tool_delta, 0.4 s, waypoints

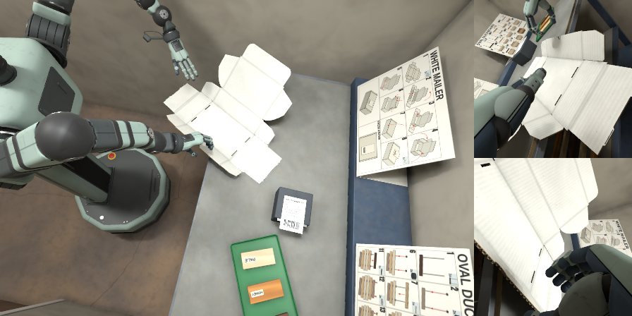R -82 843 378, 34 93 -12, 77 -20 61, 43, tips 13 11 104, 18 67 105, 3 67 105, -10 67 102. L -181 849 734, 9 99 -12, -54 15 83, 24, tips 47 -87 62, 22 -120 81, 4 -128 87, -15 -122 81. Base. Camera 1744, 5 92 38, 100 -5 0

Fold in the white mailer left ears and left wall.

R507491493482502486500t500501500i500501500m500500500r500500500 L529512500496500501499t500500500i500500500m500500499r499501500 B500500500
